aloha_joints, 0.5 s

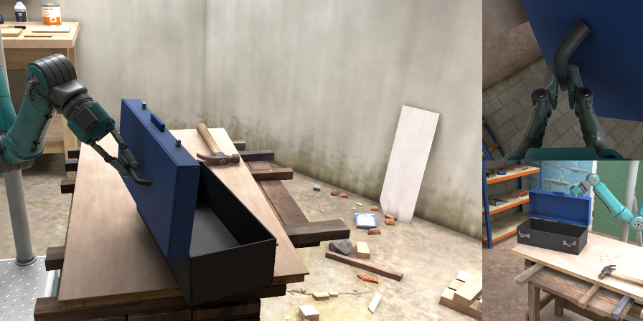R joints 59 19 117 13 -86 37, 684 -541 230, 58 -53 -62, 79 17 59, 10. Camera 677 -1425 627, 23 89 -40, 97 -23 5
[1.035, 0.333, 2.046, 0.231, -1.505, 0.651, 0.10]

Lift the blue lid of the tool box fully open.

[1.078, 0.296, 2.043, 0.308, -1.448, 0.652, 0.26]
